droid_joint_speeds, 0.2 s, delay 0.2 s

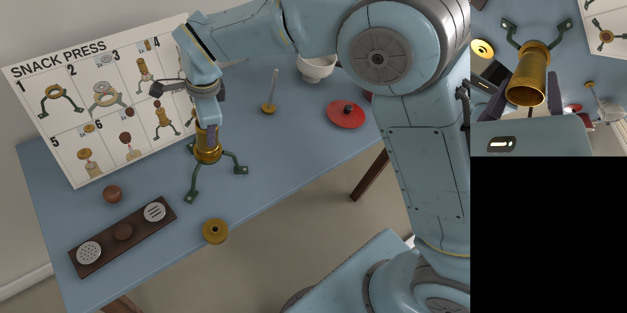R joints -21 33 -8 92 -13 64 104, 579 146 170, 1 0 -100, 94 -33 1, 61. Torso joints 481. Camera 171 380 678, 46 -37 -81, -58 -82 5

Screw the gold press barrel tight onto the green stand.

[0.28, -0.01, 0.59, 0.03, -0.38, -0.01, -1.79, 0.16, 0.000]
